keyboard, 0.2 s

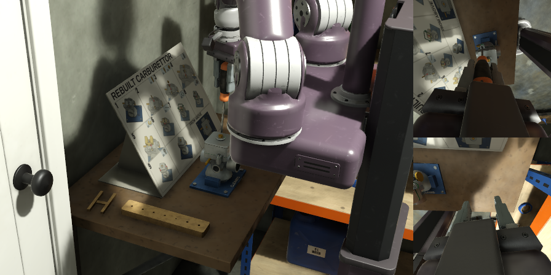R 139 680 1517, 0 100 -1, 18 1 98, 50. L 65 592 1366, 0 100 -1, 71 0 -70, 32. Base. Camera 852, 1 48 88, 100 -3 0

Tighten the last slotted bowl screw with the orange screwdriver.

L> d1 r1 s1 e12 x3
